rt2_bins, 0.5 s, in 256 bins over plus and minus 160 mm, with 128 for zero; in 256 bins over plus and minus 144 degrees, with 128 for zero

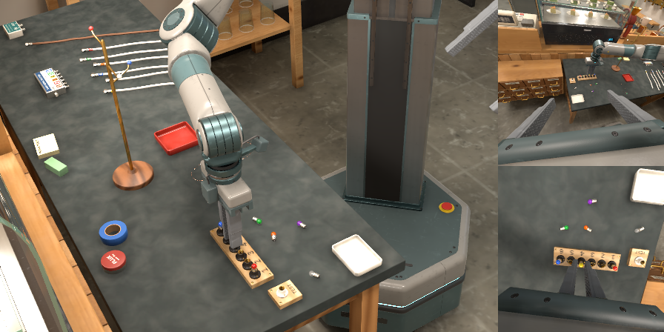R 727 -210 847, -1 0 -100, 73 68 -1, 18. L 624 215 1206, 28 -68 -68, -77 -58 26, 128. Camera 1711 186 1898, -73 -26 -64, -27 96 -8

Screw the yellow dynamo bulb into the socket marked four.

0 128 128 128 128 128 181 220 128 128 128 128 128 128 0
